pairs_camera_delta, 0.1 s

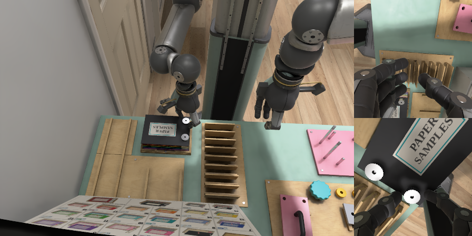R 29 5 875, 2 58 81, -61 -64 47, 32, tips 0 -26 145, 23 102 129, 0 24 146, -23 97 134. L 240 3 686, 2 58 81, -6 81 -58, 15, tips 0 17 145, 23 -16 147, 0 -15 147, -23 -16 147. Base. Camera 783, -2 -58 -82

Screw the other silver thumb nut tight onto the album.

R: position x=+0 y=+0 z=+0 rotation rx=-0.1 ry=+0.1 rz=+0.2 thumb thumb_x=+0 thumb_y=+0 thumb_z=+0 index index_x=+0 index_y=+0 index_z=+0 middle middle_x=+0 middle_y=+0 middle_z=+0 ring ring_x=+0 ring_y=+5 ring_z=-4 | L: position x=+0 y=+0 z=+0 grip=-1 thumb thumb_x=+0 thumb_y=+0 thumb_z=+0 index index_x=+0 index_y=+0 index_z=+0 middle middle_x=+0 middle_y=+0 middle_z=+0 ring ring_x=+0 ring_y=+0 ring_z=+0 | base forward=+0 left=+0 turn_left=+0.0
